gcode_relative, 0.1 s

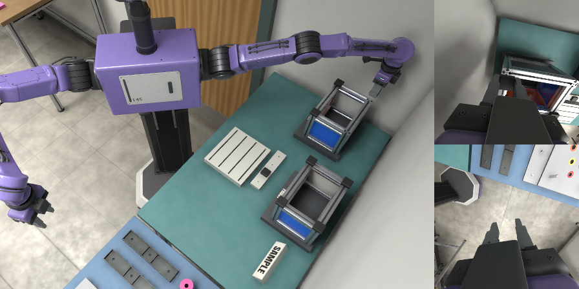R 531 -328 297, 0 0 -100, 95 -32 0, 38. L 133 850 235, 0 0 -100, 70 -71 0, 32. Base. Camera 937 111 1239, -53 8 -84, 13 99 1

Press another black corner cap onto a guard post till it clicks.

T2 G91 G1 X0.0 Y0.2 Z-10.2 A0.0 B0.0 C0.0 S0.9
